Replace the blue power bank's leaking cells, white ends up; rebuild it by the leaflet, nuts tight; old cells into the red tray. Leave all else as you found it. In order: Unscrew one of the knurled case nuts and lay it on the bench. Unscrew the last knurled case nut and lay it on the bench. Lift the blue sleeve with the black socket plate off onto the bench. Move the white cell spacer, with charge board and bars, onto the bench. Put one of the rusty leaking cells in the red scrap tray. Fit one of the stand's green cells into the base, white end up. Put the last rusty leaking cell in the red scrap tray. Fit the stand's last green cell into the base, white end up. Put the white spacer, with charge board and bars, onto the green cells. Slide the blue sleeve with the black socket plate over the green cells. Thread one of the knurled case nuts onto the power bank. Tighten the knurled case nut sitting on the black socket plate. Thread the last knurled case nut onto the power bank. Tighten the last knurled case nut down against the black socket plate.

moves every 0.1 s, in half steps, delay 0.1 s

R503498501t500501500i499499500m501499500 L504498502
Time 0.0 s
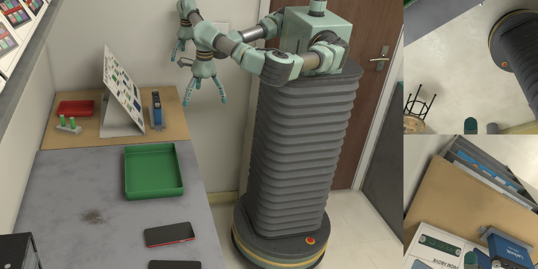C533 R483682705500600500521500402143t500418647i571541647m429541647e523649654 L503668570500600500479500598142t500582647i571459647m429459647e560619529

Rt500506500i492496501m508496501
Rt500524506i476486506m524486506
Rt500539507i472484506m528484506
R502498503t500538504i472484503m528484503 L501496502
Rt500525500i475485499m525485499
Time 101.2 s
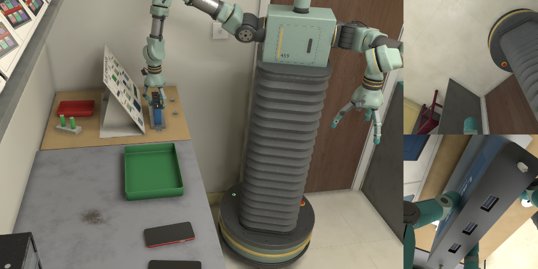C533 R451712636500600500598500518062t500481648i542525647m459525647e469587653 L634668523500600500401500515142t500582647i571459647m429459647e693619561

Ri497494500m503494500
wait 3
R501494502
R501492502
R501488502
R502482503
R504478502
R504474502
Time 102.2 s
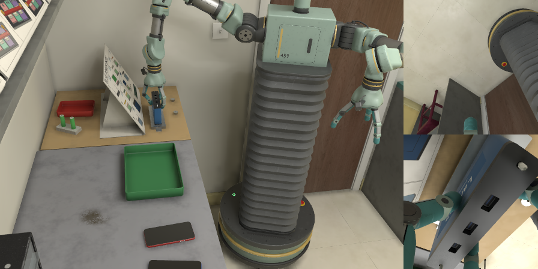C533 R451711636500600500598500518062t500481648i542525647m459525647e470586654 L634668523500600500401500515142t500582647i571459647m429459647e693619561

R503476501
hold
R501490502
hold
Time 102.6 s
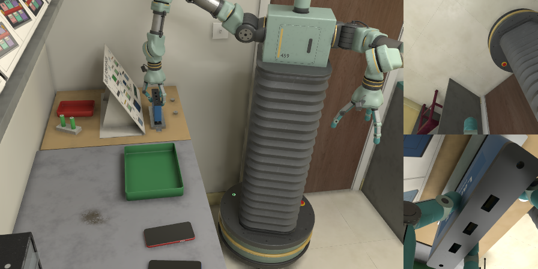C533 R451708636500600500598500518062t500481648i542525647m459525647e471583655 L634668523500600500401500515142t500582647i571459647m429459647e693619561

hold
hold
R504474502e511482498
R504450502
R504432502
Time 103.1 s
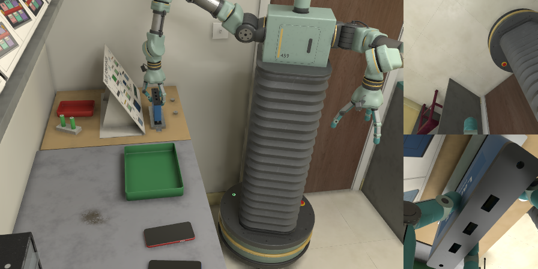C533 R451707636500600500598500518062t500481648i542525647m459525647e471583656 L634668523500600500401500515142t500582647i571459647m429459647e693619561

R504430502e534450505
R504432502e537450491
R502434503e540452482
R501438502e539456483
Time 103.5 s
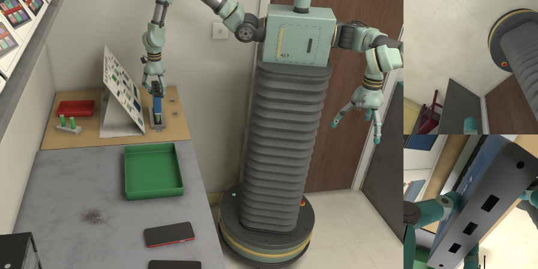C533 R451696637500600500598500518062t500481648i542525647m459525647e477575657 L634668523500600500401500515142t500582647i571459647m429459647e693619561

R503444501e535462485
R508456497501500502500e529470486
R519466493e522476486
R543478478500500500500e522478482
